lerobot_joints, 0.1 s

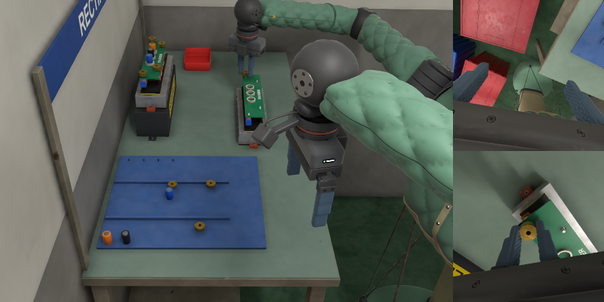R joints 120 101 -105 121 -88 105 -31, 484 -648 118, 0 0 -100, -78 62 0, 22. L joints 134 50 -105 114 -57 97 -117, 607 208 368, 0 0 -100, 0 -100 0, 110. Torso joints 510. Base. Camera 853 729 876, -17 -77 -61, -98 21 2
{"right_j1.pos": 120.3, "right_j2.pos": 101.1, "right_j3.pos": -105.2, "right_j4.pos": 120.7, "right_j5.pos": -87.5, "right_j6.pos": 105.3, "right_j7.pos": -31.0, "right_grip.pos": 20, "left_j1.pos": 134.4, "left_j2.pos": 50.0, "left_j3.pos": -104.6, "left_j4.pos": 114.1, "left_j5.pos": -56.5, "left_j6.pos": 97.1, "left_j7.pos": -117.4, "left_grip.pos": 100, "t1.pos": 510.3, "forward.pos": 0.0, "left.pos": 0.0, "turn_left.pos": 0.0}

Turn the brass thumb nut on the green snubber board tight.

{"right_j1.pos": 118.6, "right_j2.pos": 101.0, "right_j3.pos": -103.4, "right_j4.pos": 120.6, "right_j5.pos": -87.1, "right_j6.pos": 105.2, "right_j7.pos": -2.9, "right_grip.pos": 0, "left_j1.pos": 134.6, "left_j2.pos": 49.9, "left_j3.pos": -104.5, "left_j4.pos": 113.8, "left_j5.pos": -56.3, "left_j6.pos": 97.4, "left_j7.pos": -117.5, "left_grip.pos": 100, "t1.pos": 507.0, "forward.pos": 0.0, "left.pos": 0.0, "turn_left.pos": 0.0}
